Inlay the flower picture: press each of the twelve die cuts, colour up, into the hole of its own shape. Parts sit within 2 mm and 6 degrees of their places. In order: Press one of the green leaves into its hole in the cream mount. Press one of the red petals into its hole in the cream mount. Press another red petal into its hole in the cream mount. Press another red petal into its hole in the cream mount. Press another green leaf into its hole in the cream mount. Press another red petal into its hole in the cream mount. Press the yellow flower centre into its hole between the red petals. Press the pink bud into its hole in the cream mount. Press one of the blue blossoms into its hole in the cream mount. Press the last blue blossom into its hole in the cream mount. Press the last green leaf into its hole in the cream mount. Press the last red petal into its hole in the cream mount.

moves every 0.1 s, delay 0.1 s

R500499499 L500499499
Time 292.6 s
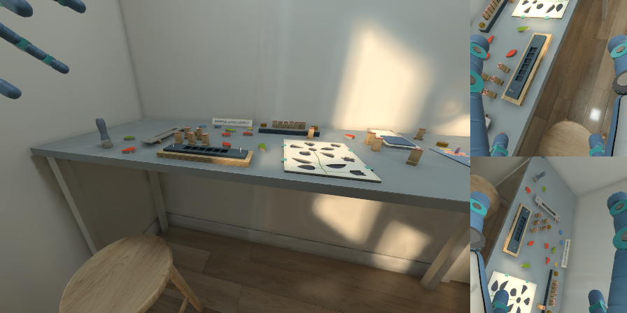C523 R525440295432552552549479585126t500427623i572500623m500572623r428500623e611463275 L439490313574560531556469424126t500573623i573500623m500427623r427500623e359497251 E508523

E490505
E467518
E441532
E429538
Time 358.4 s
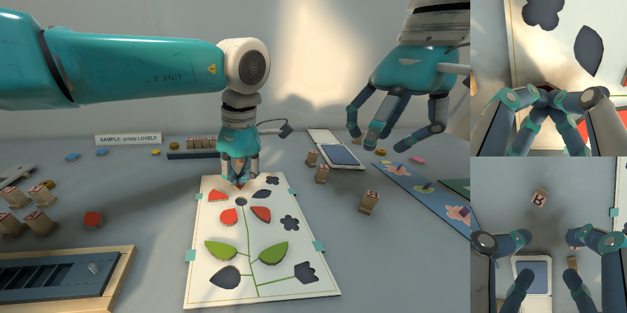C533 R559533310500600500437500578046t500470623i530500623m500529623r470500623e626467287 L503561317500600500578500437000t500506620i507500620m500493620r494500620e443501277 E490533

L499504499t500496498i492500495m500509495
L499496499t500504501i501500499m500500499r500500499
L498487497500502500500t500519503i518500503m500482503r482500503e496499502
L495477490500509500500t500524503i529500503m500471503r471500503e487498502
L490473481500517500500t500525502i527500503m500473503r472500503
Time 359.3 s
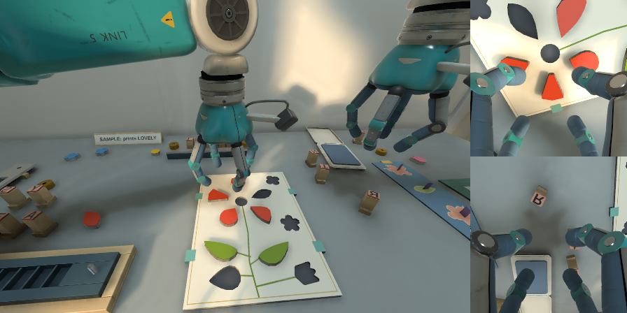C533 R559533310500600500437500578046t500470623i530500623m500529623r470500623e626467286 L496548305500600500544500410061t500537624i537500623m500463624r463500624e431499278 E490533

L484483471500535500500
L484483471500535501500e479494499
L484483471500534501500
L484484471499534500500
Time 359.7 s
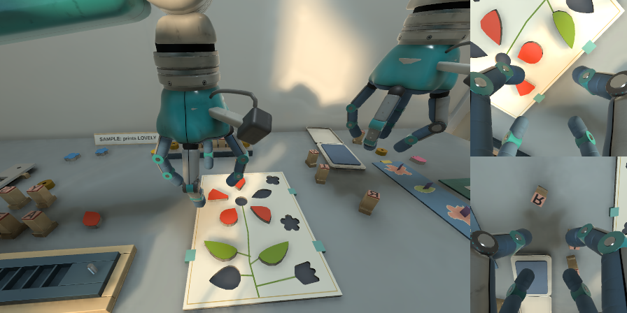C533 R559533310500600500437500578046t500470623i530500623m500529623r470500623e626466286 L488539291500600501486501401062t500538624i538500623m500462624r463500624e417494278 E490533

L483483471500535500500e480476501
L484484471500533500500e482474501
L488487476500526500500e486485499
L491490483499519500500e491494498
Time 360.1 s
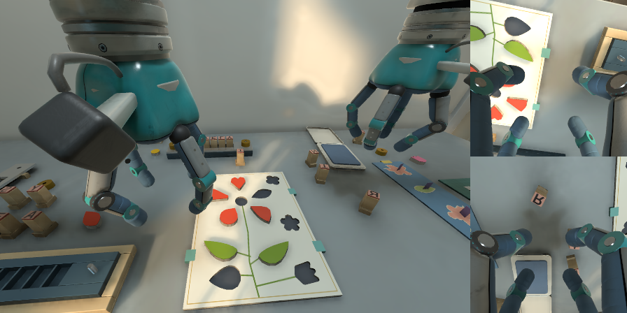C533 R559533310500600500437500578046t500470623i530500623m500529623r470500623e626466286 L482534281500600501445501416062t500538624i538500623m500462624r463500624e411487278 E490533

L495494491499510501500
L499498497500503501500
hold
L500499500500500500500
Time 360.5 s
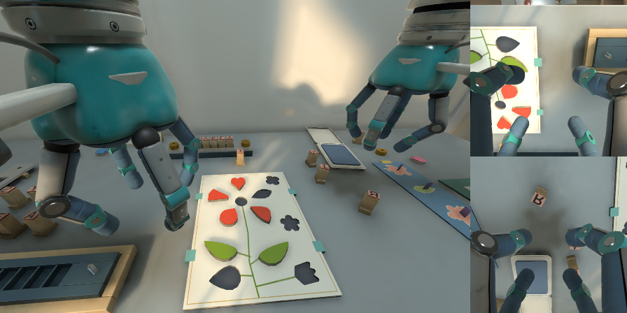C533 R559533310500600500437500578046t500470623i530500623m500529623r470500623e626467286 L480532277500600500435500424062t500538624i538500623m500462624r463500624e408485277 E490533

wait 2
B500500499
B501500490
B503500475
R501499499 B505499457
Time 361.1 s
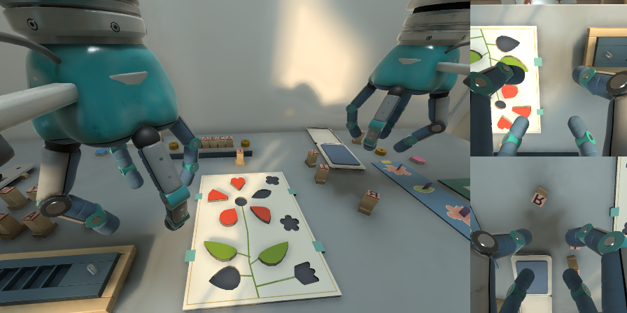C533 R559533310500600500437500578046t500470623i530500623m500529623r470500623e627467285 L480533277500600500435500424062t500538624i538500623m500462624r463500624e409485279 E490533

R502499499 B506498445
R501499500500501501500 L501499500 B507496439
L501499500 B507495439
R501499499500500500500 B507492447
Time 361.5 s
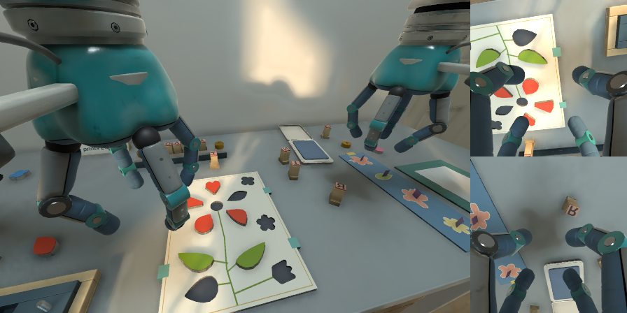C533 R560533310500600500438500578046t500470623i530500623m500529623r470500623e628467283 L480532277500600500435500424062t500538624i538500623m500462624r463500624e410486280 E490533

B505490461
B504488478
R499498500 B502487490
R499498499 L499498498
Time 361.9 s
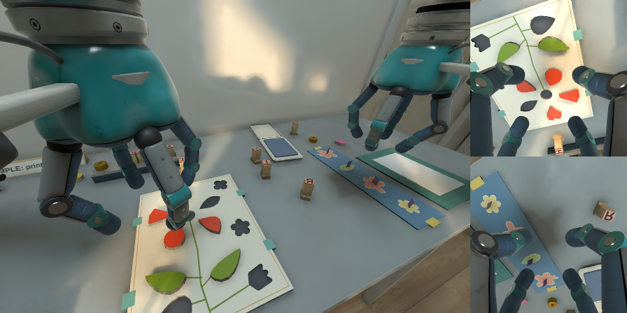C533 R560533310500600500437500578046t500470623i530500623m500529623r470500623e627466286 L481533277500600500435500424062t500538624i538500623m500462624r463500624e409485277 E490533

hold
hold
hold
hold
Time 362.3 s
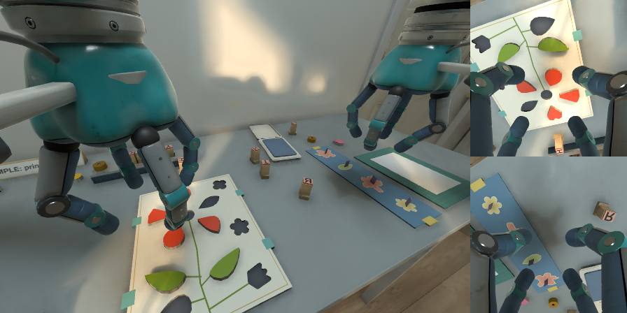C533 R559533310500600500437500578046t500470623i530500623m500529623r470500623e626467286 L480532277500600500435500424062t500538624i538500623m500462624r463500624e408485277 E490533

hold
R504502508500507500500t500502499i498500500m500498500r502500500 L488501507500491500500t500495500i496500500m500505500r505500500 B500500500
R508506519500514500500t500504499i496500499m500495499r505500499 L474504516500482500500t500489500i489500500m500511500r506500500
R511509527500520500500t500501500i498500500m500499500r502500500 L463506522500474500500t500494500i493500500m500506500r506500500
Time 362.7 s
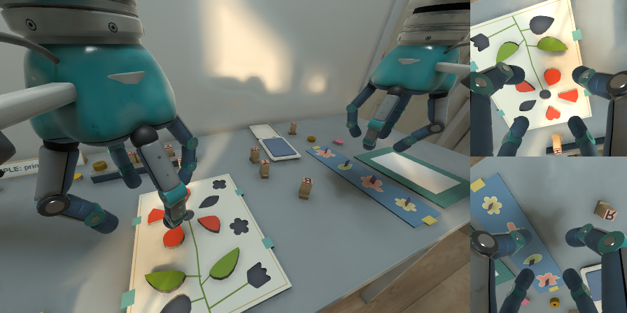C533 R561534313500600500443500582044t500471623i529500623m500529623r471500623e626467286 L476533280500600500442499418057t500535624i536500623m500464624r464500624e403486275 E490533

R512511533500524500500t500503499i496500499m500496499r504500499 L455508528500468500500t500494500i494500500m500506500r506500500
R514513536500527500500t500499501i500500501m500501501r499500501 L452509530500466500500t500498499i498500499m500502499r502500499
R515512535500527500500 L452508529501466500500t500494498i493500498m500508498r507500498
R515512535501527500500 L452508529501466500500t500499500i498500500m500502500r503500500
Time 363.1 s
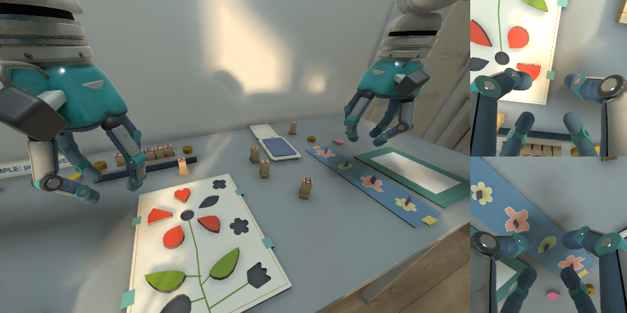C533 R566539327500600499477501597040t500473623i527500623m500526623r474500623e624471288 L457537292500600499486499401043t500527623i528500623m500471623r470500623e388487266 E490533

R514512536501527500500m500501500r499500500 L452508530500466500500t500497499i495500499m500505499r505500499
R514513535500526500500 L453508529500466500500t500501501i501500501m500499501r500500501
R514512535500526501500 L452508529500466500500m500499500
R514512535501526501500 L452509529500466500500
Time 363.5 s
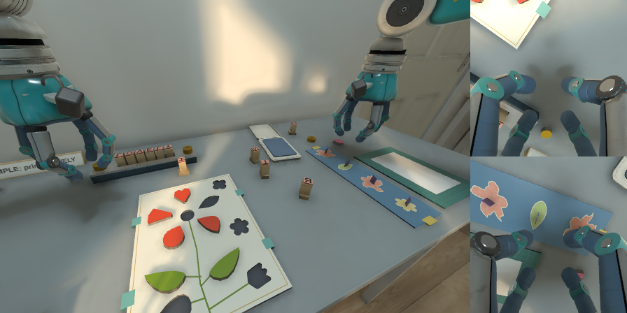C533 R573546343500600499517501599042t500472624i528500623m500528623r472500623e619476292 L436541305500600499537499407037t500526623i525500623m500475623r474500623e379487258 E490533

R514512536501526500500 L453511529500466500500m500499500
R514514535500527500500 L454515528501466501500
R513514533500526500500 L459521525501468501500
R511513526501521500500 L473524516500474500500
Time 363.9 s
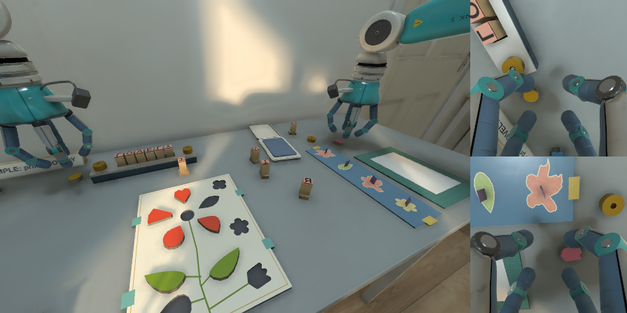C533 R578551357500600499550501586042t500472624i528500623m500528623r472500623e613480296 L418547316500600499574500433039t500526623i526500623m500474623r473500623e378488256 E490533

R508511517501515499500 L488524507500481500500
R505506507501508499500 L497514501501490501500
L500503499
L500498499500500500500
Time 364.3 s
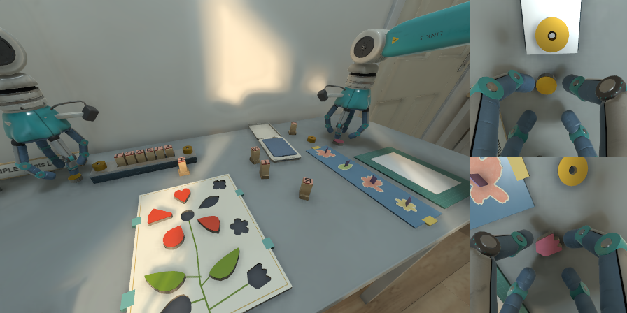C533 R581556365500600500569500572042t500472624i528500623m500528623r472500623e606484300 L410556321499600500591500458039t500526623i526500623m500474623r473500623e379492256 E490533

L500499499
hold
hold
hold
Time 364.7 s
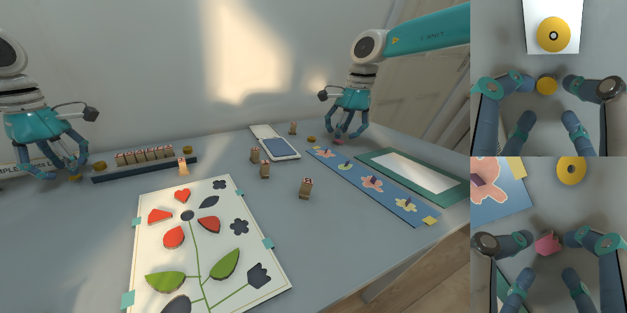C533 R581556365500600500569500572042t500472624i528500623m500528623r472500623e606484300 L410556321500600499591500458039t500526623i526500623m500474623r473500623e379492256 E490533

R499498499
R499498500
L500498499
hold
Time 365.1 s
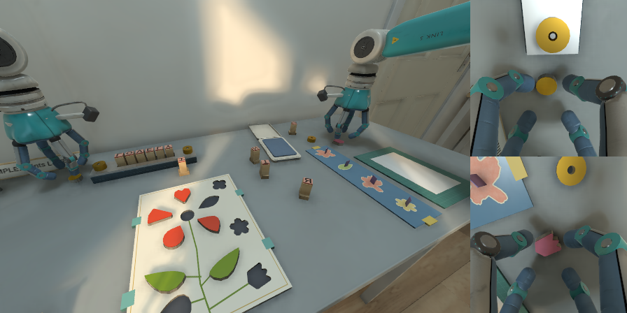C533 R581556365500600500569500572042t500472624i528500623m500528623r472500623e605484300 L410556321500600499591500458039t500526623i526500623m500474623r473500623e379492256 E490533

hold
L501506500t500494500i495500500m500505500r506500500
L501513501501500500500
L500515501t500494500i495500500r506500500
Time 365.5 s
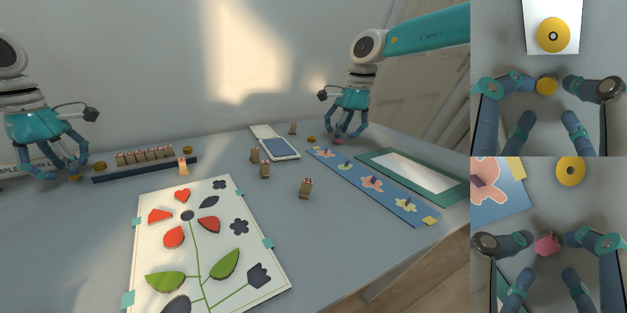C533 R581556366500600500569500572042t500472624i528500623m500528623r472500623e605484300 L411558321500600499591500458034t500523623i525500623m500475623r475500624e380494256 E490533

L500511500t500494500i495500500m500505500r506500500
L501505499t500494500i495500500m500505500r506500500
L500501499t500494500i495500500m500505500r506500500
Lt500494500i494500500m500505500r506500500
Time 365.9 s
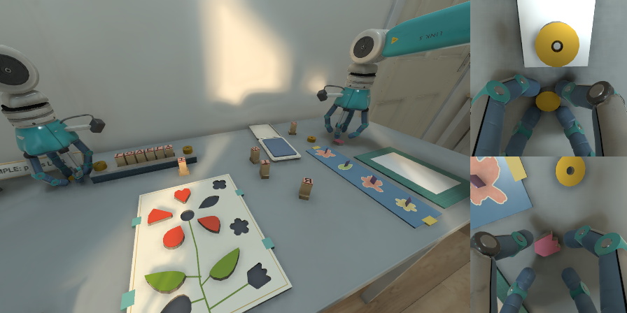C533 R581556366500600500569500572042t500472624i528500623m500528623r472500623e605484300 L411563321500600500591500458022t500516624i519500623m500481623r482500624e381495256 E490533

Lt500499500i494500500m500501500r506500500
Lt500496498i495500498m500505498r505500497
Lt500493496i490500495m500511495r511500494
Lt500489494i485500491m500516492r516500491
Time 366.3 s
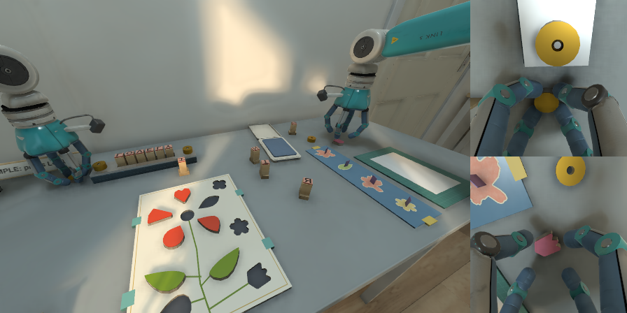C533 R581556366500600500569500572042t500472624i528500623m500528623r472500623e605484300 L410563321500600500591500458019t500514624i517500624m500482624r484500624e381495256 E490533

Lt500489494i485500491m500516492r516500491
hold
hold
L501483499i486500493r515500492
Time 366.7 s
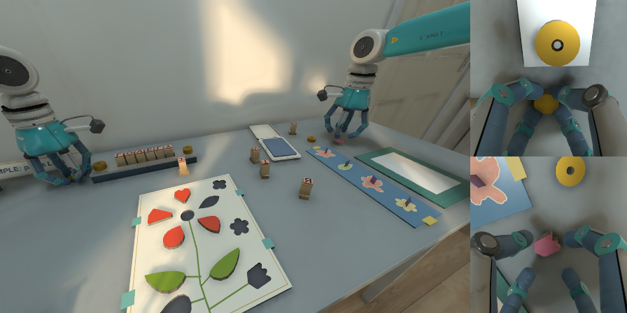C533 R581556365500600500569500572042t500472624i528500623m500528623r472500623e605484300 L410563321500600500591500458017t500513623i516500623m500482623r485500623e381495256 E490533

L505468498
L519462493500502500500
L534466486500505500500
L546477483500509500500e507498508
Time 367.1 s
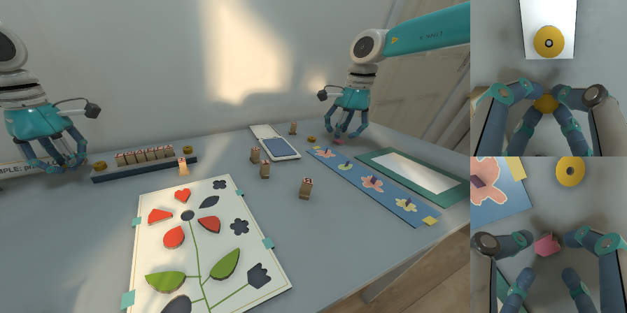C533 R581556366500600500569500572042t500472624i528500623m500528623r472500623e605484300 L416551319500600500590500456017t500513623i516500623m500482623r485500623e379490257 E490533

L552489480500510500500e513506511
L555496479499511500500
L555498479499511500500
L555499479500511500500
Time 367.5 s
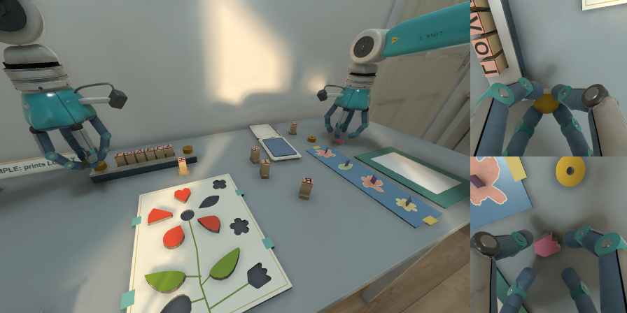C533 R581556365500600500569500572042t500472624i528500623m500528623r472500623e605484300 L436546312500600500583500444017t500513623i516500623m500482623r485500623e384491261 E490533

L555499479500511499500
L555499478500511499500
L554502479500511500500
L552510480500511500500
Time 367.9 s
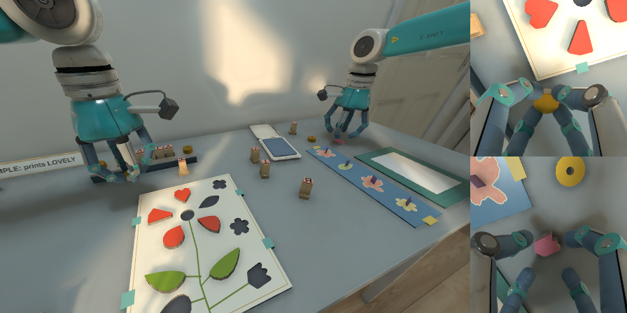C533 R581556366500600500569500572042t500472624i528500623m500528623r472500623e605484300 L460546303500600500572500431017t500513623i516500623m500482623r485500623e396494269 E490533

L547517482500510500500
L531523488500508500500
L514524495500506500500
L503515498
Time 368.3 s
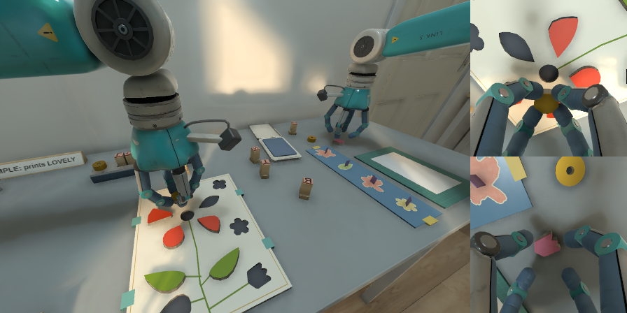C533 R581556366500600500569500572042t500472624i528500623m500528623r472500623e605484300 L479555296499600500561500420017t500513623i516500623m500482623r485500623e411500274 E490533

hold
hold
Lt500491495i486499493m500516492r515499492
Li486499493r515499492
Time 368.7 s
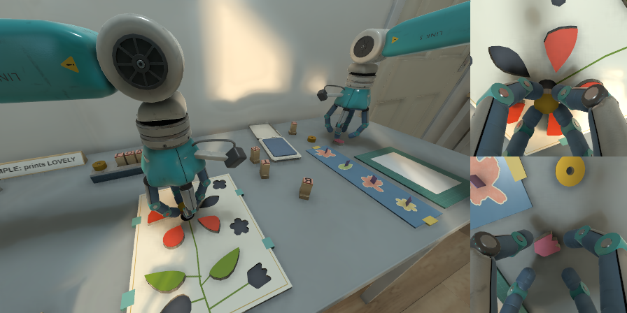C533 R581556366500600500569500572042t500472624i528500623m500528623r472500623e605484300 L480558296500600500559500420017t500513623i516500623m500482623r485500623e411501273 E490533

Li486499493r515499492
L500500499500501500500i486498493r515498492
L501503499500502500500i486498493r515498492
L501505498i486498493r515498492
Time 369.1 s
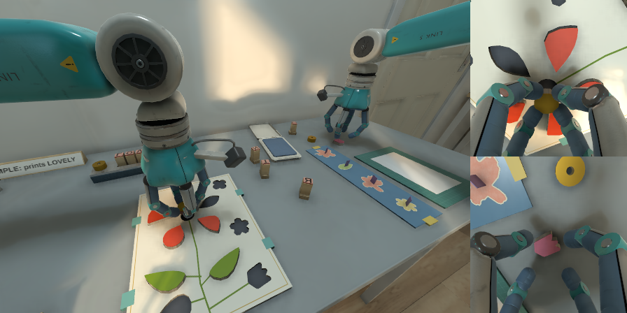C533 R581556366500600500569500572042t500472624i528500623m500528623r472500623e605484300 L480558296500600500559500419017t500513623i516500623m500483623r485500623e411501273 E490533

L501506498i486498493r515498492
L500505499i486498493r515498492
L500504499i486498493r515498492
Li486498493r515498492
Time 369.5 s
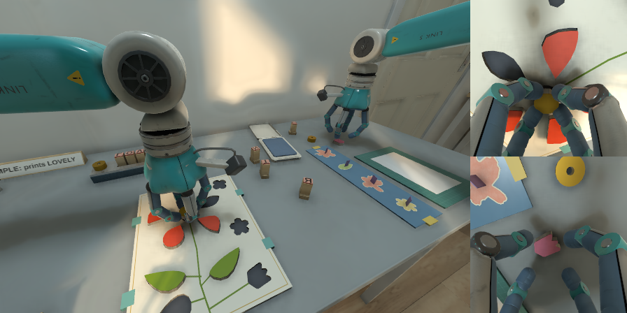C533 R581556366500600500569500572042t500472624i528500623m500528623r472500623e605484300 L480561296500600500558500419017t500513623i516500623m500483623r485500623e411502273 E490533

L500500499i486498493r515498492
Li486498493r515498492
Li486498493r515498492
Li486498493r515498492
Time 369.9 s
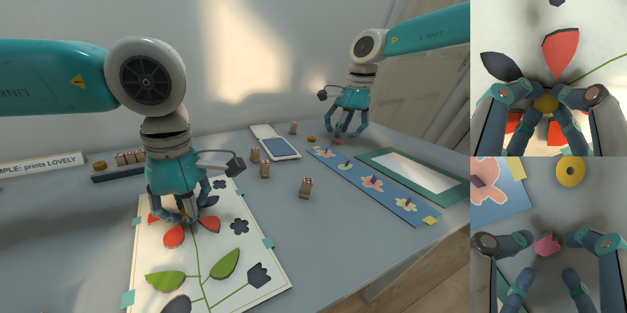C533 R581556366500600500569500572042t500472624i528500623m500528623r472500623e605484300 L480561296500600500558500419017t500513623i516500623m500483623r485500623e411502273 E490533

Lt500495498i493499497m500508497r508499497
L500499499t500499500i499500500m500501500r501500500
Lt500501500i501500500m500499500r498500500
L500499499t500503500i502500500m500497500r497500500
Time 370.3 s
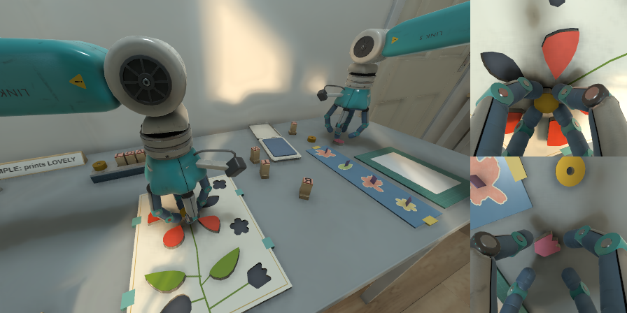C533 R581556366500600500569500572042t500472624i528500623m500528623r472500623e605484300 L480561296500600500558500419019t500514624i517500623m500482623r485500623e411502273 E490533

Lt500504499i503500499m500496499r496500499
L500498499t500504500i504500500m500496500r496500500
L500494499i503500500
L500488499t500503500i501500500m500501500e499498500
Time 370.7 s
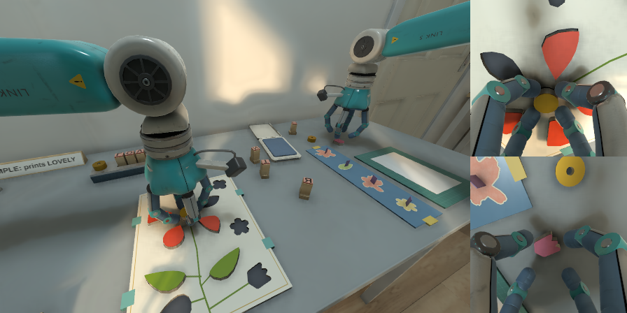C533 R581556366500600500569500572042t500472624i528500623m500528623r472500623e605484300 L480561296500600500558500419026t500518623i520500623m500478623r481500623e411502273 E490533

L500487499m500501500
Lr499500500
L500497500
hold
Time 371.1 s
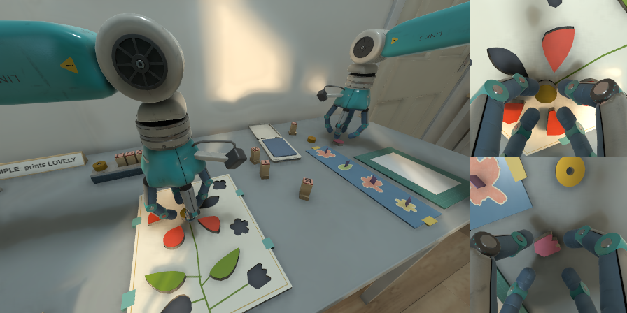C533 R581556366500600500569500572042t500472624i528500623m500528623r472500623e605484300 L480558296500600500558500419029t500521623i521500623m500478623r479500623e411502273 E490533

hold
R502506498500501501500t500506500i495500500m500495500r505500500 L501498500t500492500i492500500m500508500r509500500
R503514497500502501500 L501498502t500489500i489500500m500512500r511500500
R503515497t500506500i495500500m500495500r505500500 Lt500497499i497500499m500503499r503500499
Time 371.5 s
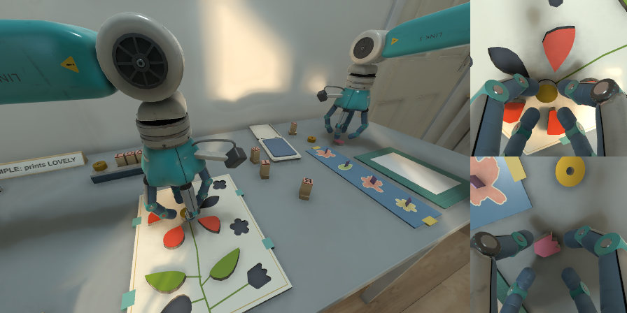C533 R582559365500600500570500571037t500475624i526500623m500526623r474500623e605486300 L480558296500600500558500419022t500517623i518500623m500482623r482500624e411501273 E490533

R501511498t500506500i495500500m500495500r505500500 L500498500t500495497i491500496m500509496r509500496
R500506499t500506500i495500500m500495500r505500500 Lt500499500i499500500m500501500r502500500
Rt500506500i495500500m500495500r505500500 L500499499t500495499i494500498m500506498r507500498
Rt500506500i494500500m500495500r505500500 L500501499t500493498i491500496m500509496r510500496
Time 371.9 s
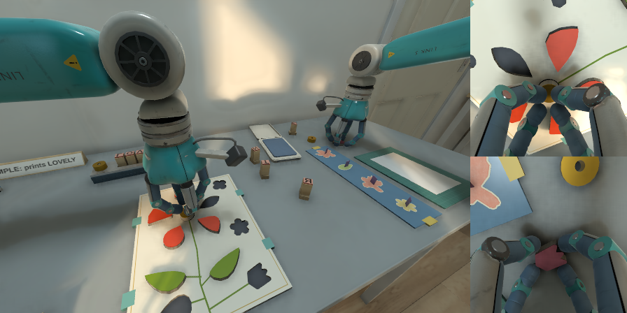C533 R582563365500600500570500571024t500482624i520500623m500520623r480500623e605488299 L480557296500600500558500419010t500512622i511500622m500488622r489500622e411501273 E490533

Rt500503500i499500500m500494500r501500500 L500504499t500492496i488500494m500513494r512500493
Rt500504498i495500498m500495498r505500498 L500507499t500503501i504500502m500497502r498500501
Rt500508496i489500495m500490495r511500495 L500509499t500501501i501500501m500500501r501500500
Rt500512494i484500492m500485492r516500492 L500508499t500501502i502500503m500498502r497500502
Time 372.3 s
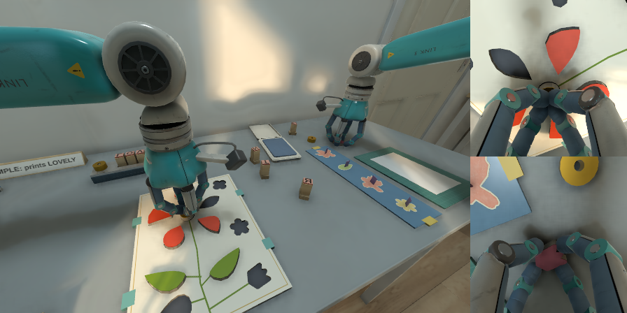C533 R582563365500600500570500571020t500484624i518500624m500518624r481500624e605488299 L480560296500600500558500419004t500509621i509500621m500491621r492500621e412502273 E490533

Rt500511494i484500492m500485492r516500492 L500507499t500500501i499500500m500501500r501500500
L500507499500500500500t500496498i493500496m500508496r507500496
Rt500511494r515500493 Lt500493496i488500493m500513493r513500493
L499507500500500500500
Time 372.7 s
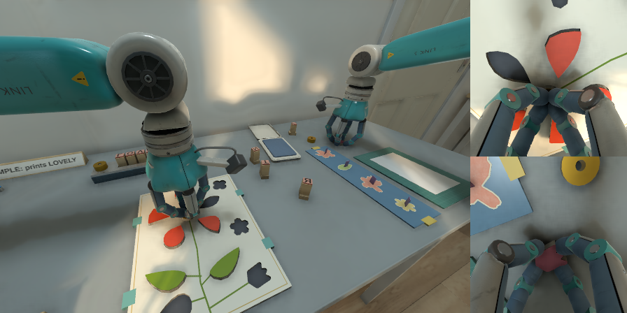C533 R582563365500600500570500571019t500485623i517500623m500517623r482500623e604488300 L480561296500600500558500418001t500508621i507500621m500493621r493500621e412503273 E490533

Lm500511494r511500494
hold
R500499500
R500491500 L496499500t500497498i493500496m500507496r507500496
R500476499 L491485501t500507501i505500500m500495500r495500500
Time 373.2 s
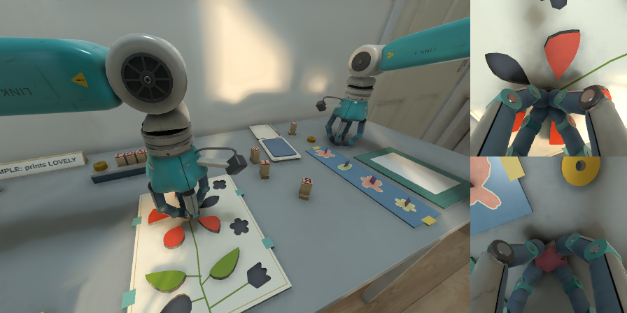C533 R582562365500600500571500571019t500485623i517500623m500517623r482500623e605487299 L480561296500600500558500418001t500507621i507500620m500493621r494500621e411503273 E490533

R492465490500503500500 L477477503500498500500t500519502i519500502m500481502r481500502
R481462475500509500500 L456481505500496500500t500520502i523500502m500477502r476500502
R471470462500515500500 L441490506500493500500t500516501i519500502
R465484456500519500500 L437495508500491500500t500508501r489500501e453494475
